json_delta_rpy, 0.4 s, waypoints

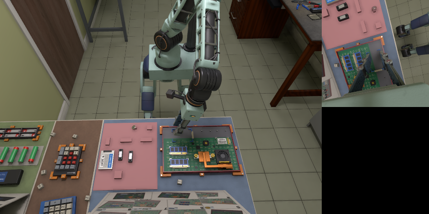R 482 20 923, -1 -26 -97, -100 2 0, 32. Base. Camera 922 -45 1648, -60 0 -80, 2 100 -2

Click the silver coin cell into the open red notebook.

{"arm": {"position": {"x": -33.9, "y": -148.3, "z": -2.0}, "rotation": {"roll": 8.4, "pitch": -0.5, "yaw": -1.0}}, "base": {"forward": -0.1, "left": 0.0, "turn_left": 0.0}}
